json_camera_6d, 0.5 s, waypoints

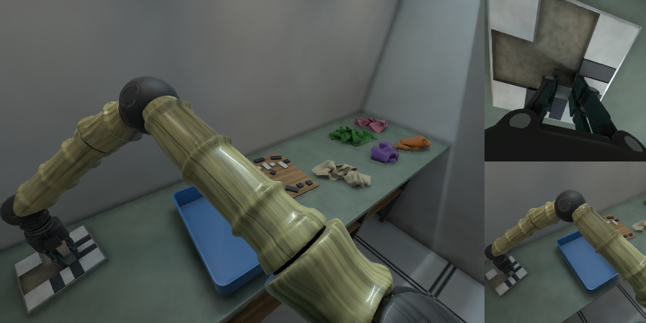R -582 310 695, -1 80 60, 65 -45 61, 25. Base. Camera 706, 0 -80 -60
{"arm": {"position": [-0.582, 0.310, 0.695], "rotation": [-0.761, -0.394, 0.516, 0.649, -0.452, 0.612], "gripper": 0.025}, "base": [0.000, 0.000, 0.000]}

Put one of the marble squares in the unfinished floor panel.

{"arm": {"position": [-0.580, 0.311, 0.697], "rotation": [-0.761, -0.394, 0.515, 0.649, -0.452, 0.612], "gripper": 0.019}, "base": [0.000, 0.000, 0.000]}
